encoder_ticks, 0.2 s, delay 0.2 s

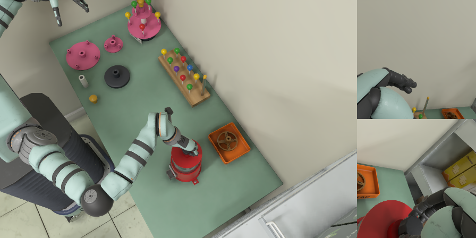R joints 47 102 -36 102 101 -104 116, 446 -545 242, 0 1 -100, 43 -90 -1, 24, tips 14 22 104, 19 58 105, 4 58 105. L joints 94 44 -23 113 -134 97 -105, 405 -26 523, -6 -85 -53, -100 8 -2, 81, tips 13 10 103, 18 -89 104, 3 -89 105. Torso joints 266. Camera 201 -787 1335, 25 30 -92, 75 -66 0
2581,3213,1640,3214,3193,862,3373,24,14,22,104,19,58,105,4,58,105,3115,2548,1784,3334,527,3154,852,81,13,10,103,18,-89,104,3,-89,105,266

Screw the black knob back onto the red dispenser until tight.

2722,3109,1549,3142,3351,498,3806,11,13,22,104,18,58,105,4,58,105,3118,2548,1785,3338,526,3156,855,81,13,10,103,18,-89,104,3,-89,105,266
